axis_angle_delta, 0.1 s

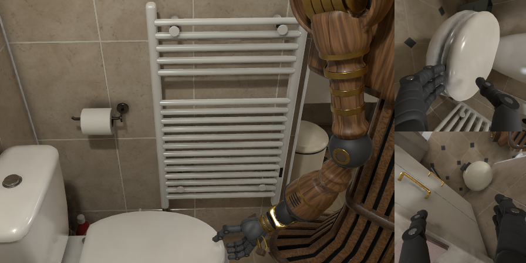R 425 -602 855, 0 0 -100, 0 100 0, 126, tips 0 -75 145, 23 74 147, 0 74 147, -23 74 147. L 211 366 461, 55 58 -60, 42 43 80, 60, tips 0 40 145, 23 -38 147, 0 -38 147, -23 -38 147. Camera -293 1022 1514, 56 -58 -59, -73 -69 0

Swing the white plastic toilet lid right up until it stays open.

right position: 0.0 0.0 0.0
left position: 0.8 0.7 -0.2; rotation: -0.09 0.11 0.99 0.3; gripper: 6.0; thumb: 0.0 -0.1 0.0; index: 0.0 0.0 0.0; middle: 0.0 0.0 0.0; ring: 0.0 0.0 0.0
